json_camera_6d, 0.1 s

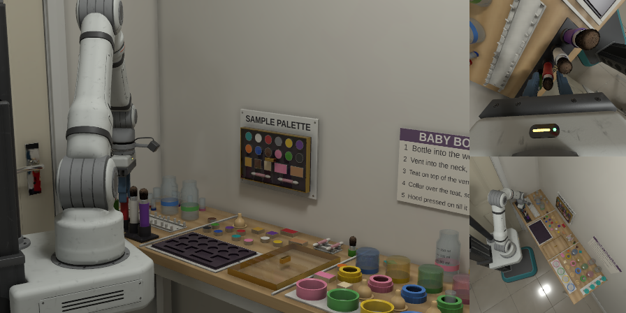R -305 109 1934, 0 98 21, -7 21 -98, 35. Base. Camera 613, 0 -98 -21
{"arm": {"position": [-0.305, 0.109, 1.934], "rotation": [0.998, 0.018, -0.063, -0.066, 0.208, -0.976], "gripper": 0.035}, "base": [0.000, 0.000, 0.000]}

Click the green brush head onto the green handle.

{"arm": {"position": [-0.305, 0.074, 1.927], "rotation": [0.998, 0.018, -0.063, -0.066, 0.210, -0.975], "gripper": 0.035}, "base": [0.000, 0.000, 0.000]}
